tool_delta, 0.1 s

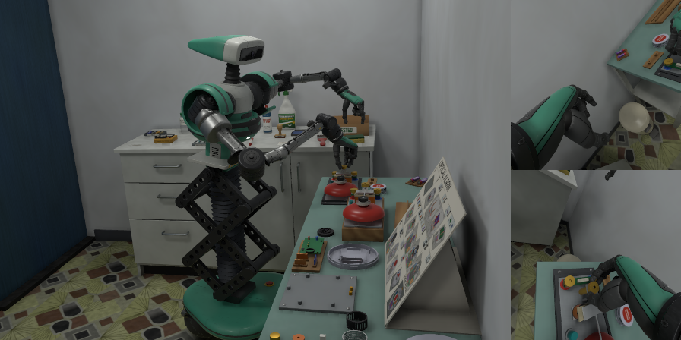R 307 570 1973, 0 100 0, 78 0 62, 21, tips 16 29 124, 24 63 125, 6 67 125, -10 40 66, -21 39 60. L 403 455 2263, 1 100 0, -83 1 55, 41, tips 15 -9 125, 15 -85 126, 6 -43 74, -10 -40 66, -21 -39 59. Base. Camera 648, -2 28 96, 100 7 0

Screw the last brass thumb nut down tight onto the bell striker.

R500500500500500533482t501511498i499496498m500496498r500500498l501500497 L500501500500500500499t500500500i500500500m500500500l499500500 B500500500
